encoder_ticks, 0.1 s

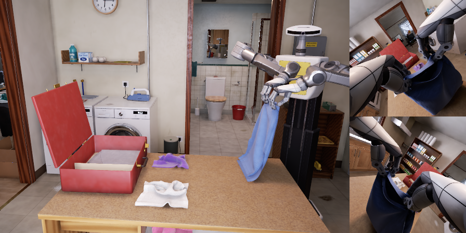R joints 106 19 -93 113 56 -100 134, 589 127 414, 28 -3 -96, 92 -27 28, 2, tips 18 48 131, 18 67 136, 6 65 136, -12 59 132. L joints 55 69 -41 110 97 -50 -8, 662 212 412, 10 -26 -96, -53 80 -27, 0, tips 19 -53 130, 26 -65 136, 7 -64 136, -11 -57 132. Torso joints 863. Base. Camera 1932 929 729, -62 -74 -27, -77 64 1
3254,2268,992,3329,2681,914,3570,2,18,48,131,18,67,136,6,65,136,-12,59,132,2673,2828,1579,3304,3153,1476,1957,0,19,-53,130,26,-65,136,7,-64,136,-11,-57,132,863,0,0,2048

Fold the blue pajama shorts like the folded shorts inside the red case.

3267,2305,1006,3345,2683,921,3538,0,22,80,113,21,40,125,6,51,129,-12,59,132,2704,2820,1578,3306,3131,1468,2005,0,22,-81,114,21,-39,124,6,-50,129,-11,-56,132,863,0,0,2048
